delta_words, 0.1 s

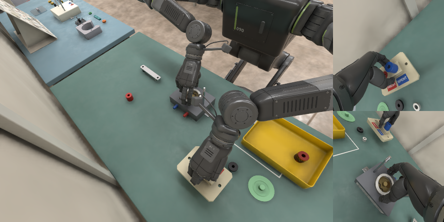R 33 542 434, 0 100 0, -44 0 -90, 81, tips 15 -2 125, 24 94 125, 6 94 126, -10 40 66, -22 39 59. L 43 525 133, 9 99 -8, 72 0 69, 32, tips 15 -23 124, 23 -70 125, 6 -70 125, -10 -43 56, -22 -42 51. Base. Camera 606, -11 83 55, 99 13 0

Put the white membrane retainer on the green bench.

R down 7 open 1t500500500i500500500m500500500r500500500l500500500 L right 2 down 25 near 37 tipaway 0 close 15t502473491i499514496m500514495r500501500l500500500 B500500500
